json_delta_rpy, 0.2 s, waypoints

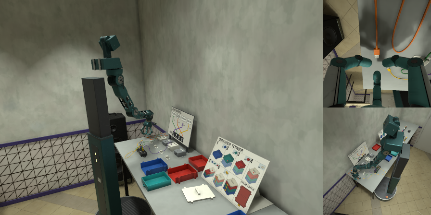R 455 164 36, -28 6 -96, -64 -75 14, 28, tips 0 -23 136, 19 11 136, -20 11 137. Base. Camera -850 -1581 825, 65 73 -23, 74 -67 -6

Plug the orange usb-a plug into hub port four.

{"arm": {"position": {"x": 4.3, "y": 0.0, "z": -17.1}, "rotation": {"roll": -0.4, "pitch": -0.6, "yaw": 0.5}, "thumb": {"thumb_x": 0.0, "thumb_y": -0.5, "thumb_z": 0.1}, "index": {"index_x": 0.0, "index_y": 0.4, "index_z": 0.1}, "middle": {"middle_x": 0.4, "middle_y": -0.4, "middle_z": -0.6}}, "base": {"forward": -0.2, "left": 0.0, "turn_left": 0.0}}
